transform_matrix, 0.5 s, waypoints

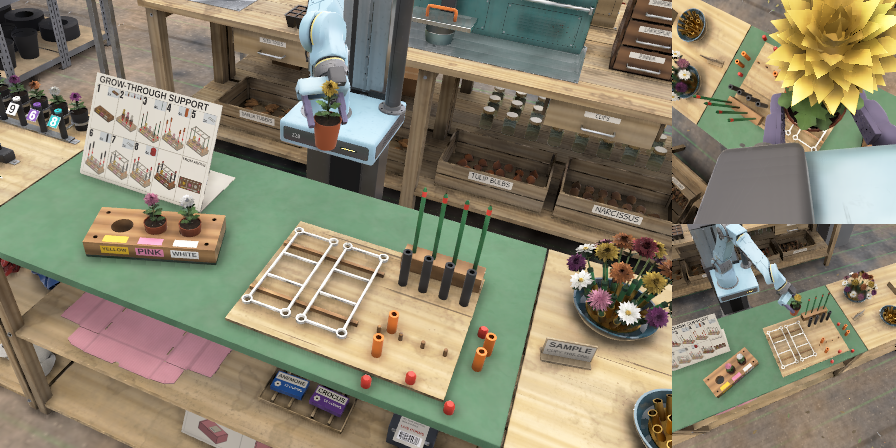R 667 286 456, 60 51 -62, 64 -77 -1, 57. Base. Camera 1697 683 1064, -73 -28 -63, -40 92 5
matrix: 0.483 0.640 0.597 0.667 0.391 -0.768 0.507 0.286 0.783 -0.011 -0.622 0.456; gripper: 0.057
base: 0.000 0.000 0.000

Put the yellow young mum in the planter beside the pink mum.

matrix: 0.633 0.240 0.736 0.629 0.152 -0.971 0.186 0.096 0.759 -0.006 -0.651 0.471; gripper: 0.055
